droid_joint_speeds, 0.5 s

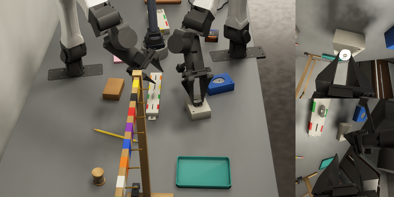R joints 28 2 107 34 56 13, 339 -33 151, 17 73 -67, -51 64 57, 40. L joints 45 2 125 23 120 43, 349 93 47, 66 5 -75, -9 100 -1, 29. Camera 1536 -148 1046, -77 5 -63, 11 99 -5

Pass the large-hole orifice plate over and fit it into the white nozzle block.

[0.00, 0.00, 0.00, 0.00, 0.00, 0.00, 0.47, 0.01, 0.00, 0.00, 0.02, 0.00, 0.00, 0.41]
